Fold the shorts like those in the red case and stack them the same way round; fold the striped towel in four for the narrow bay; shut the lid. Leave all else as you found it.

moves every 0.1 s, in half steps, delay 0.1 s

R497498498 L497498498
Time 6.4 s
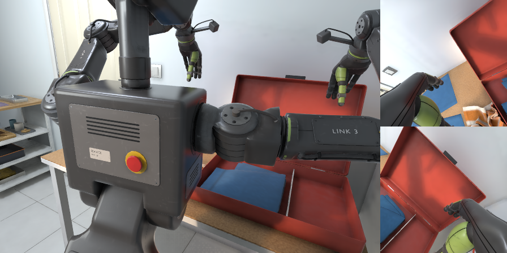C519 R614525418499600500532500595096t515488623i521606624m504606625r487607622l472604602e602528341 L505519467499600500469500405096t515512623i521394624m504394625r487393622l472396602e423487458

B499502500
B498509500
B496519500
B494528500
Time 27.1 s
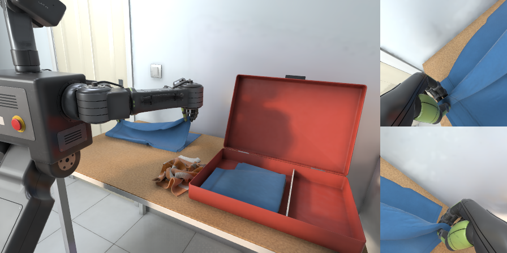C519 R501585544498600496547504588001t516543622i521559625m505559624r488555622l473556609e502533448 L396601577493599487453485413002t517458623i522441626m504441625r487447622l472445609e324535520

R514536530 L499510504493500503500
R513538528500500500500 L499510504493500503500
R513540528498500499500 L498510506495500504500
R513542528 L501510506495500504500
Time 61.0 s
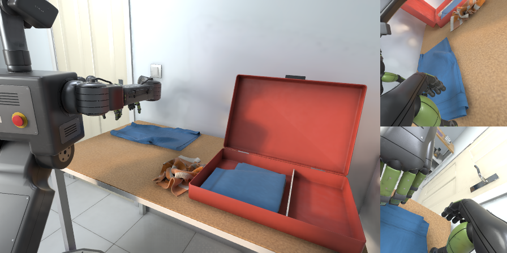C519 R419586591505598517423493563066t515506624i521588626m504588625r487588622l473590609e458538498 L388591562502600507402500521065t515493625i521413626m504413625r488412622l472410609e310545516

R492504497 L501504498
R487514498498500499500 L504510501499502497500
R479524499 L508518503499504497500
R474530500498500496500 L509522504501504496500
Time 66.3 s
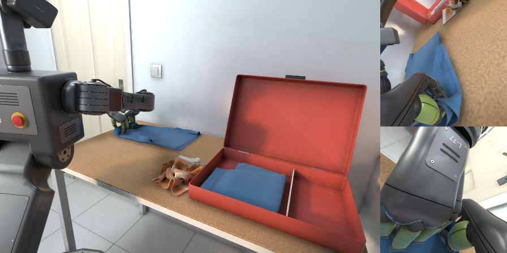C519 R412616588509599513423499564001t516546620i521563625m504561624r487560622l472561609e450552499 L400615564506600508404504529000t515454620i520441624m504441624r488441622l472440609e331557512

Ri499485495r501498500l500499500 Lm500505498l500501500
Lr500501500
Rm500494498 Li499513496r500501500l500501500
Lt503484493
R506500494t502515493 L500500493r500501500
R506492494 L500492493t503483492i500513495m501505498r500501500l500501500
R507478493l501499500 L503480492t503483492i500514495r500502500e492490505
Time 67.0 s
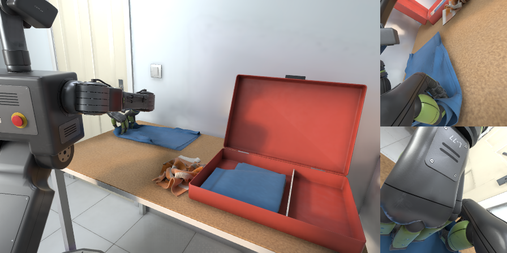C519 R413615588509599513423499564000t516546620i521563625m504561624r488558622l472560609e451551499 L400615564506600507404504529000t515454620i520441625m504441624r488443622l472441609e331556512

R507464493i499484495 L504466491m501506498l500501500e487484506
R505456492t502516492m500494498 L503456488500500500500e486480507
R504454491r500499500l500499500 L502454487498500499500t503483492i500515494l500501500e488480507
R504454491m500494498r500498500 L502456487497502498500t503482492
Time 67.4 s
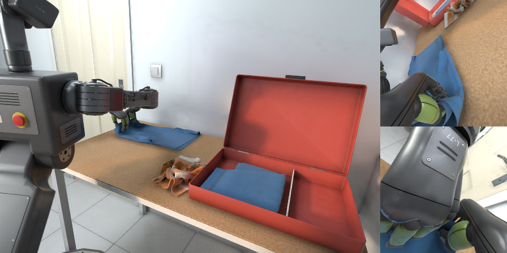C519 R414608587509599512423499564000t517546620i522562625m504560624r488558622l473559609e454548498 L401608563506600507404504529000t515454620i520441625m505442624r488444622l472443609e327554513

R508454491499498502500t502517492i499484494m500494498 L503456488496504495500m500506498
R508454491498498503500 L506456487496504495500i499516494r500502499l500501500
R509456489498498503500m500494498l500499500 L506456487496504495500t502482491
R508460491i498484494 L506460487496502495500m500507497
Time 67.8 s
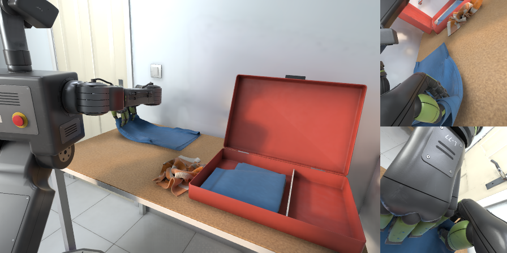C519 R416599585508599511422499563000t517546621i522561625m504559624r488557622l473559609e459543497 L403599561509600504405507531000t516453621i522440625m504442625r487445622l472444609e326550514

R505468492501500503500t501518491 L503470488497502498500
R504478493 L499482490498502499500r500502500l500501500
R502488497499500502500 L499490494
hold
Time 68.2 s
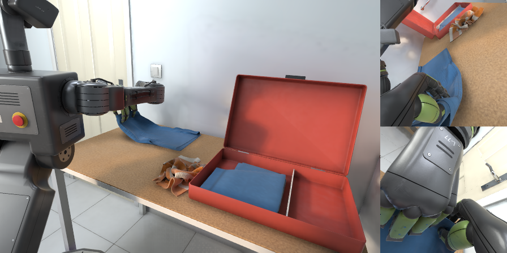C519 R417594584506599511422498562000t517546621i522562625m503559624r488556622l473558609e462541496 L404594559511599502406509532000t515453621i523441625m504442625r487445622l472444609e325548515

R497498501500500500500r500499500
Rm501494497
hold
R499492497 L499496494
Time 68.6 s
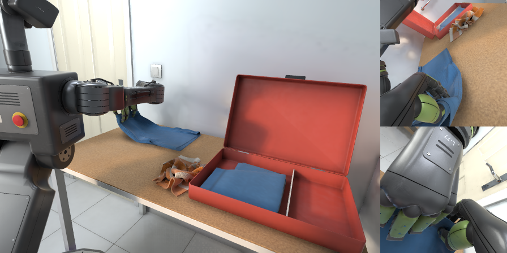C519 R417594584506599510422498562000t517546621i522562625m504559624r488556622l473558609e462541496 L404594559511599502406509532000t515453621i523441625m504442625r487445622l472445609e325548515

R508482491 L505484489498500499500
R516468482501500503500m500494498 L512468482497500498500
R525450473501498506500e535476482 L520450473496500495500
R531436468501498506500e542472475 L527438465494500494500e502476504
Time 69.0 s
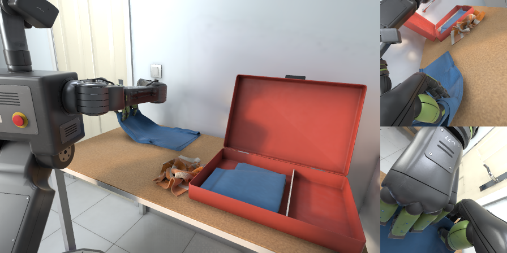C519 R419590581504599511421497562000t517546621i522562625m504559624r488556622l473558609e465540495 L406590557512599500406511532000t515453621i523441625m504442625r487446622l472445609e325547515

R531430463500498507500i499483494e542476472 L527432463493500496500e503466502
R527426465500498507500l500499500 L526426464494500494500
R524430463500498507500 L520430465493500493500
R519424464500498507500t501519491m501494497 L517426466493500493500
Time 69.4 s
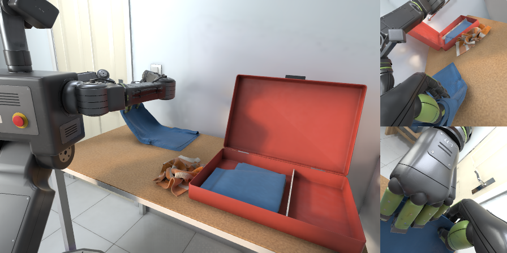C519 R426576574499599511421493560000t517546621i522561626m504559625r488556622l473557609e474534488 L413576549516599496406516531000t515453621i523441625m504442624r487446622l472445609e325542516

R514424464500498507500r500499499 L513426465493500493500
R509424465500498507500 L509426465493500493500
R505422467500498507500i498482493m500493497 L502424468492500495500
R500422467499498509500r500499500e513472484 L496422469492500495500e493468500
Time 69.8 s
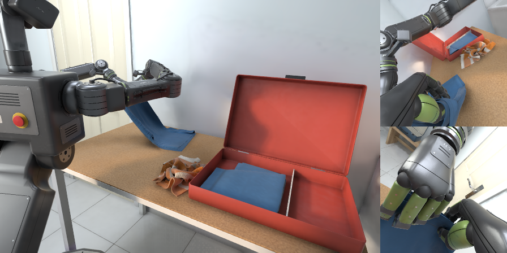C519 R429560567494599512420488559000t517546621i522562626m504559625r488555621l473557609e481529482 L416560542521597491407522531000t515453621i523441625m504442624r487446622l472445609e324537516

R492422468500496507500e508472488 L491424470493498493500e486468500
R486422470503494507500e503474492 L486424470493496493500t503482491i497516494e477472502
R481424471503492507500e499480497 L482426469494494494500
R480424472503492507500e497476498 L481424471494492494500
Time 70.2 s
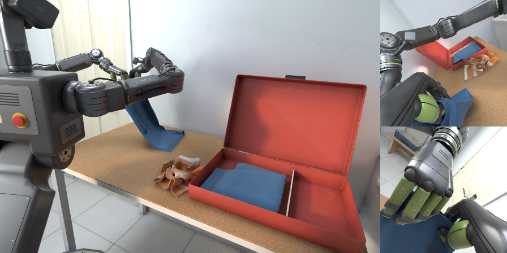C519 R427544560488598513419483556000t517546621i522562626m504559625r488555622l473557609e483523479 L414544536525596486408528527000t515453621i521441625m504443624r487446622l472445609e321531517

R477426473503492507500 L480424472493492493500i500517493
R473426473502492508500 L478426471492494495500
R469424475502492508500 L475424472493494496500
R468428476503492507500 L475428472494492494500
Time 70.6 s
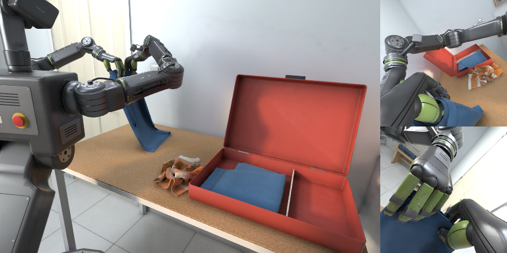C519 R422528555481597513417477551000t517546621i522562626m504559625r488555622l473557609e483518478 L411528530530594483408533521000t515453621i523441625m504443624r487446622l472445609e315525516

R466430475503492507500 L473430473493492493500t503481491i497516494
R464430474505490508500e484472506 L471430471493492493500e468470494
R461432475505490508500l500499500 L469432470494492494500m500507497
R460432474502490508500 L468432469497490493500t504481490i498517493r500501500l500501500
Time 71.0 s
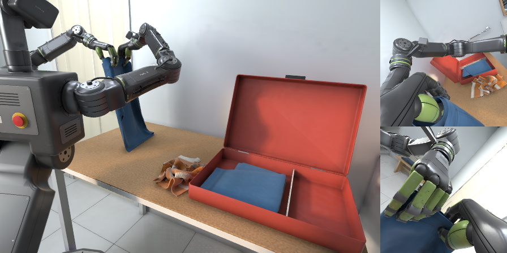C519 R415513550475596515415471544000t517546621i522562626m504558625r488555622l473557609e480513479 L405513524535591481408538513000t514453621i522441626m504443625r487446622l472445609e309519515

R454434475499490509500 L465434470500490493500m501508497r500502500
R452438478497490508500 L460438474502490494500
R447440479498490506500 L454440475502488494500
R444444480498490506500 L450444477504488493500i499518493
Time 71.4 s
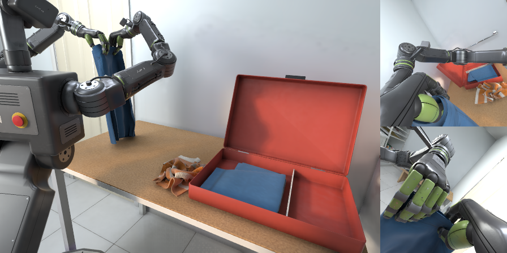C519 R406501546469594512414466538000t517546621i522562626m504558625r488554622l472556609e474508482 L399501519540590483409542507000t514453621i521441626m504443625r487447622l472446609e301513513

R440446482499488509500e460472517 L446446477504488493500
R437450483499488509500e457474518 L444450480504488493500
R434454483497490508500e452474519 L441452481503490495500
R437460487497490508500e452478519 L443458482503490495500t504480490e453486477
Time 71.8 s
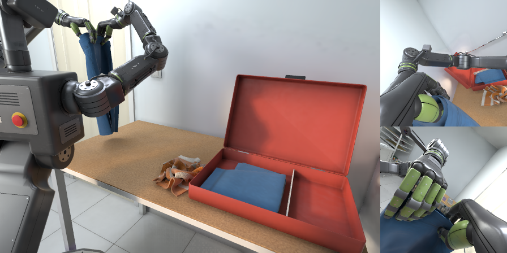C519 R392489542462592508413461531000t517546621i522562626m504558625r488554622l472556609e466501486 L387489515547588491412547499000t514453621i521441626m504443625r487448622l472446609e291509508

R447468489498492506500 L452466485502492494500e459490478
R464478493499494504500 L468478491502494497500
R483488496 L484490495l501501500
R498494496
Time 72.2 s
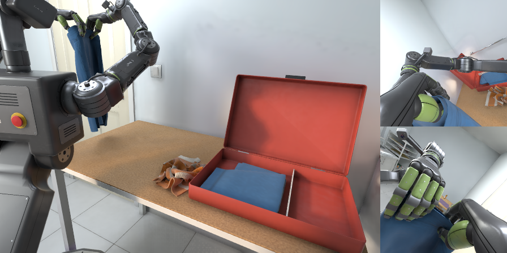C519 R381483540458591504413459526000t517546621i522562626m504558625r488554622l472556609e457498489 L378483513550587495413550495000t514453621i521441626m504443625r487448622l472446609e282506504

hold
hold
hold
hold
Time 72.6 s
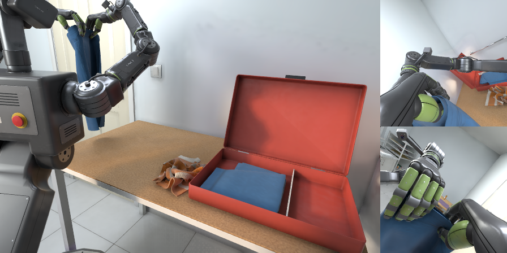C519 R381483540458591504413458526000t517546621i522562626m504558625r488554622l472556609e457497489 L378483513549587495413549495000t514453621i521441626m504443625r487448622l473446609e282506504

hold
L501498496
hold
hold
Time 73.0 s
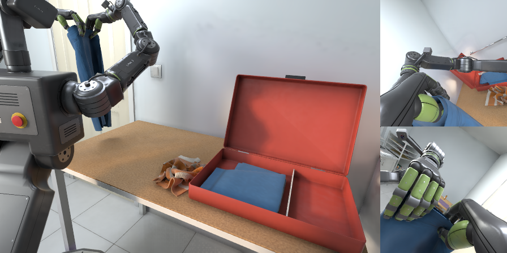C519 R381483540458591504413458526000t517546621i522562626m504558625r488554622l472556609e457498489 L378483513549587495413549495000t514453621i521441626m504443625r487448622l473446609e282506504

hold
hold
hold
hold
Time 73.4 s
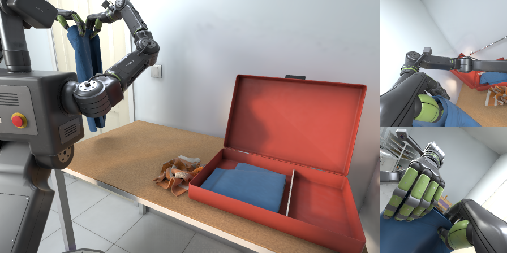C519 R381483540458591504413458526000t517546621i522562626m504558625r488554622l472556609e457498489 L378483513549587495413549495000t514453621i521441626m504443625r487448622l473446609e282506504

hold
hold
hold
hold
